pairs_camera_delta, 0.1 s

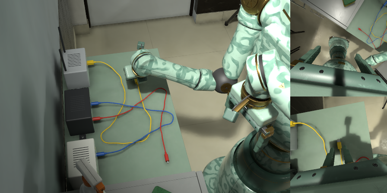R -31 -80 1404, -13 16 98, 96 -22 16, 26. L 241 78 880, 0 62 79, -46 -70 55, 110. Base. Camera 1893, 0 -62 -79

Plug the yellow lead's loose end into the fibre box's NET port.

R: position x=+0 y=+10 z=+22 rotation rx=+0.2 ry=+0.5 rz=+0.6 | L: position x=+0 y=+0 z=+0 | base forward=+0 left=+0 turn_left=+0.0
